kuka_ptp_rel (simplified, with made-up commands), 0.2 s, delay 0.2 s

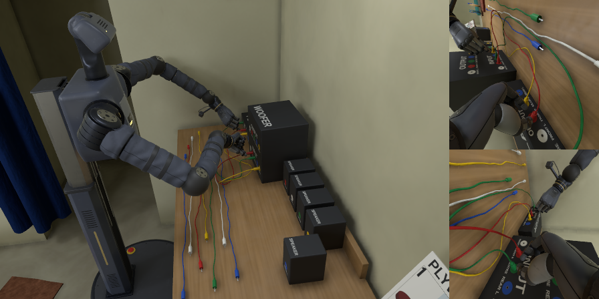R joints 52 15 -81 89 21 -41 -17, 565 101 95, 69 -1 -73, 2 100 0, 0, tips 16 36 123, 16 58 124, 6 44 74, -10 40 65, -21 39 59. L joints 75 66 -114 77 -13 21 17, 592 414 64, 72 14 -68, -2 98 18, 7, tips 15 -31 124, 15 -62 126, 6 -43 74, -10 -40 66, -21 -39 59. Torso joints 725. Base. Camera 335 -1157 915, 10 84 -53, 98 -16 -7

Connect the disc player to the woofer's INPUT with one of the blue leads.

R: PTP_REL {A1 -4.29, A2 4.72, A3 2.64, A4 6.79, A5 -5.76, A6 -6.22, A7 4.96}
R: GRIP(5.0)
R: SET_thumb({thumb_x -2.1, thumb_y -11.8, thumb_z 3.7})
R: SET_index({index_x -1.9, index_y 10.9, index_z 3.5})
R: SET_middle({middle_x 0.0, middle_y 0.0, middle_z 1.8})
R: SET_ring({ring_x 0.0, ring_y 0.0, ring_z 1.7})
R: SET_little({little_x -0.1, little_y 0.0, little_z 1.7})
L: PTP_REL {A1 -0.28, A2 1.44, A3 -0.28, A4 6.15, A5 1.79, A6 -9.65, A7 2.27}
